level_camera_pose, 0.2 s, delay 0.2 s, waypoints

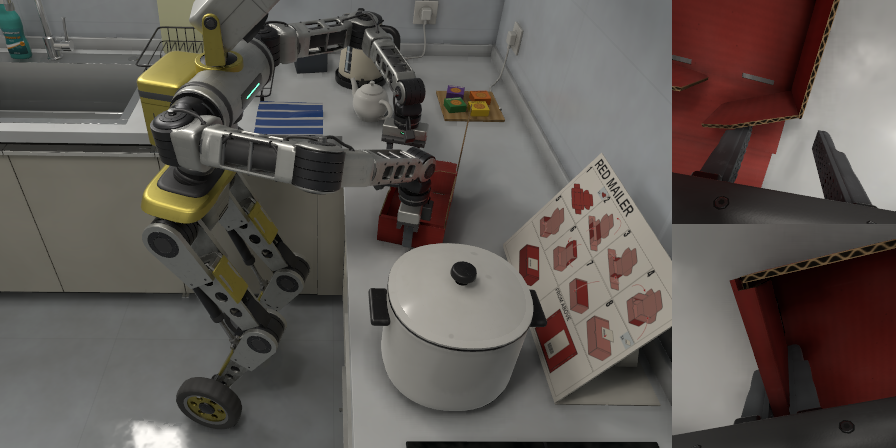R 187 878 993, 0 100 0, 27 0 96, 9. L 191 849 1259, -2 100 -4, -97 -1 25, 54. Base. Camera 896, 1 64 77, 100 -2 0
R547720498500600500527500596009 L548712565498600496403499525054 B500500500

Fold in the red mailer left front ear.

R547720498501600499525501597007 L548712551505600497403505525055
